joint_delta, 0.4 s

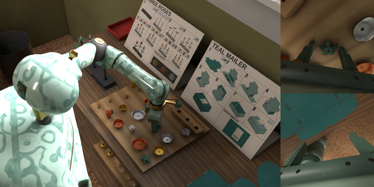R joints 95 57 -77 91 131 -124 77, 521 -355 226, 0 0 -100, 0 -100 0, 110. L joints 77 48 -90 100 99 -91 49, 475 242 24, 1 0 -100, -54 -84 -1, 62. Torso joints 295. Base. Camera 161 -558 1127, 20 65 -73, 95 -30 -1

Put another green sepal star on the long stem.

R500499500500500499500500 L499501500500498502504477 B500500500
